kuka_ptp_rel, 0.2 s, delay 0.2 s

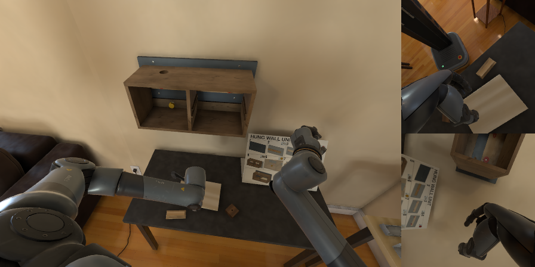R joints 22 26 -38 108 -36 -66 -3, 641 -163 496, 64 -70 -32, 76 62 17, 24, tips 17 18 123, 26 74 125, 6 44 75, -13 40 66. L joints 32 55 -74 110 43 -67 -99, 470 209 165, 66 15 -74, 72 16 67, 45, tips 17 -16 124, 26 -77 124, 6 -78 125, -13 -40 67. Torso joints 761. Base. Head 23 42. Camera 127 33 884, 69 30 -66, 40 -92 0

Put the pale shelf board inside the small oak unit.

L: PTP_REL {A1 -0.92, A2 -3.91, A3 -1.63, A4 -6.93, A5 -1.61, A6 3.72, A7 -0.80}
L: GRIP(44.8)
